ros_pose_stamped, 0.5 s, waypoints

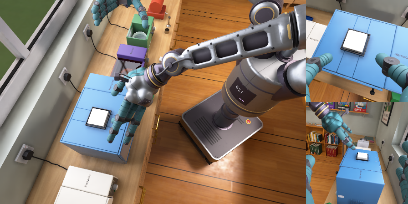R 646 -538 541, 63 77 -7, 78 -62 10, 202, tips 0 -119 232, 37 116 235, 0 116 235, -37 116 235. L 866 -212 430, 61 -30 -73, -46 -89 -1, 105, tips 0 60 231, 37 -165 206, 0 -73 235, -37 -165 206. Camera 930 169 1159, -25 -37 -89, -84 54 1
right_pose: {position: {x: 0.6462, y: -0.5380, z: 0.5411}, orientation: {x: -0.643, y: -0.348, z: -0.631, w: 0.260}}
right_gripper: {position: 0.2017}
right_thumb: {thumb_x: 0.0000, thumb_y: -0.1190, thumb_z: 0.2321}
right_index: {index_x: 0.0368, index_y: 0.1163, index_z: 0.2347}
right_middle: {middle_x: 0.0000, middle_y: 0.1163, middle_z: 0.2347}
right_ring: {ring_x: -0.0368, ring_y: 0.1163, ring_z: 0.2347}
left_pose: {position: {x: 0.8664, y: -0.2117, z: 0.4297}, orientation: {x: 0.905, y: -0.221, z: 0.355, w: 0.082}}
left_gripper: {position: 0.1048}
left_thumb: {thumb_x: 0.0000, thumb_y: 0.0601, thumb_z: 0.2314}
left_index: {index_x: 0.0368, index_y: -0.1646, index_z: 0.2063}
left_middle: {middle_x: 0.0000, middle_y: -0.0730, middle_z: 0.2349}
left_ring: {ring_x: -0.0368, ring_y: -0.1646, ring_z: 0.2063}

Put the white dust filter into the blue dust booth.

right_pose: {position: {x: 0.6476, y: -0.5380, z: 0.5406}, orientation: {x: -0.644, y: -0.347, z: -0.631, w: 0.259}}
left_pose: {position: {x: 0.8461, y: -0.2004, z: 0.4457}, orientation: {x: 0.908, y: -0.221, z: 0.346, w: 0.078}}
left_gripper: {position: 0.1040}
left_thumb: {thumb_x: 0.0000, thumb_y: 0.0603, thumb_z: 0.2315}
left_index: {index_x: 0.0369, index_y: -0.1644, index_z: 0.2060}
left_middle: {middle_x: 0.0000, middle_y: -0.0726, middle_z: 0.2349}
left_ring: {ring_x: -0.0369, ring_y: -0.1644, ring_z: 0.2060}
